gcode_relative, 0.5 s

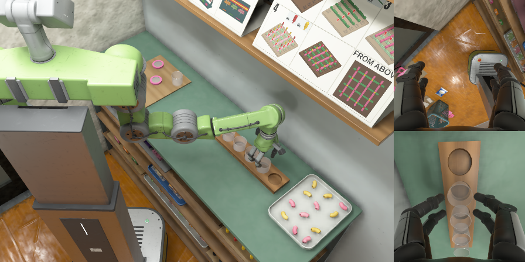R 121 -671 82, 0 0 -100, -65 76 -1, 55, tips 19 -35 146, 18 36 146, -18 35 146, -18 -36 146. L 315 368 67, 0 0 -100, 0 -100 0, 126, tips 18 74 147, 18 -74 147, -18 -74 147, -18 74 147. Base. Camera -760 -451 1333, 63 3 -78, 3 -100 -1

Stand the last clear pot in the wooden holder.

T1 G91 G1 X102.3 Y78.4 Z12.8 A0.0 B0.0 C0.0 S55.8
T2 G91 G1 X0.1 Y0.5 Z-0.2
